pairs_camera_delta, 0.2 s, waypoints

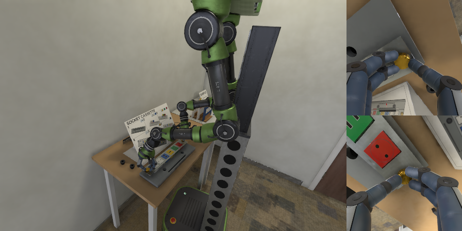R 72 170 1200, -7 88 47, -33 -47 82, 7, tips 0 -12 142, 12 10 145, -12 14 145. L -149 304 927, -4 88 46, -95 11 -29, 13, tips 0 15 144, 12 -17 146, -12 -14 146. Base. Camera 1568, 6 -89 -46

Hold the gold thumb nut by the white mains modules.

R: position x=+1 y=+4 z=+3 rotation rx=-0.8 ry=+18.9 rz=+9.7 grip=-7 thumb thumb_x=+0 thumb_y=+5 thumb_z=-1 index index_x=+0 index_y=-6 index_z=-2 middle middle_x=+0 middle_y=-7 middle_z=-2 | L: position x=+2 y=+1 z=-2 rotation rx=-0.3 ry=+0.6 rz=+0.1 grip=-13 thumb thumb_x=+0 thumb_y=-24 thumb_z=-12 index index_x=+0 index_y=+28 index_z=-14 middle middle_x=+0 middle_y=+17 middle_z=-7 | base forward=+0 left=+0 turn_left=+0.0
